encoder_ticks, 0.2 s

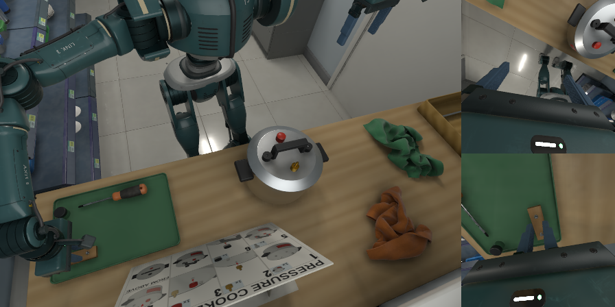R joints 96 75 -119 65 -78 71 -88, 422 -602 879, -1 0 -100, 97 -24 -1, 19. L joints 151 56 -119 110 -53 102 -131, 353 267 1209, 0 0 -100, 0 -100 0, 110. Torso joints 408. Base. Camera 677 -347 1552, -41 31 -86, 51 86 7
3142,2896,697,2787,1156,2852,1047,19,3763,2685,693,3294,1449,3209,558,110,408,0,0,2048

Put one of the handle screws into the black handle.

3126,2891,695,2797,1157,2833,1061,19,3763,2684,693,3294,1449,3209,558,110,408,0,0,2048
